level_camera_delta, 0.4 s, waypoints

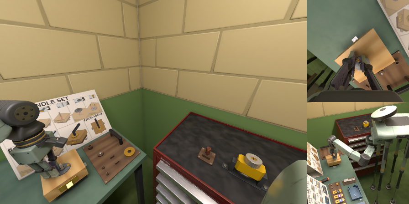R -370 386 235, 0 100 0, -16 0 99, 14. Base. Camera 475, 0 42 91, 100 0 0

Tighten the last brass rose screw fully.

R501501498500459500499
